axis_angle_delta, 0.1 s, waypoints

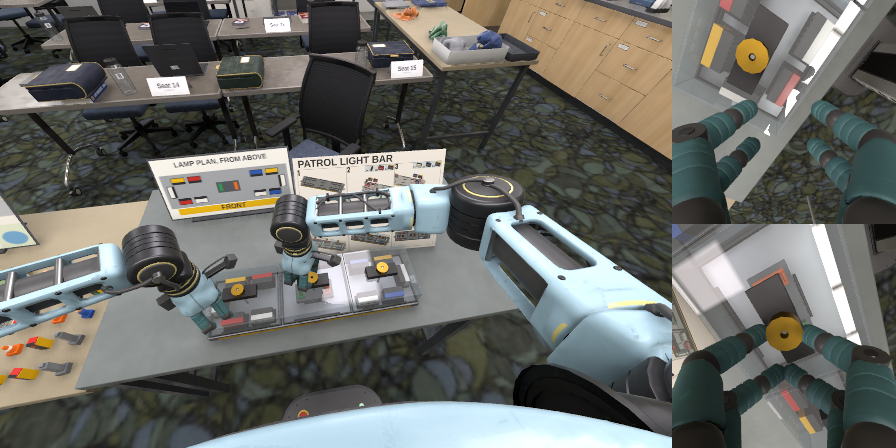R 409 26 966, 0 0 -100, -91 42 0, 23, tips 19 -19 131, 19 20 131, -19 6 127, -19 -6 126. L 343 220 1000, 0 0 -100, -85 -53 0, 43, tips 19 30 131, 19 -30 131, -19 -30 131, -19 29 131. Base. Camera 127 -10 1530, 60 -9 -79, -15 -99 0

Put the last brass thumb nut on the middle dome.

right position: 0.9 -0.9 -0.1; rotation: 0.01 0.00 -1.00 38.0; gripper: 0.9; thumb: 0.0 1.4 -0.4; index: 0.0 -2.3 -1.0; middle: 0.0 -0.8 -0.4; ring: 0.0 0.6 -0.3
left position: 0.0 0.0 0.0; rotation: 0.10 -0.87 -0.48 0.3; gripper: 4.4; thumb: 0.0 0.0 0.0; index: 0.0 -0.1 -0.1; middle: 0.0 0.0 0.0; ring: 0.0 0.0 0.0
base: 0.0 0.0 0.1
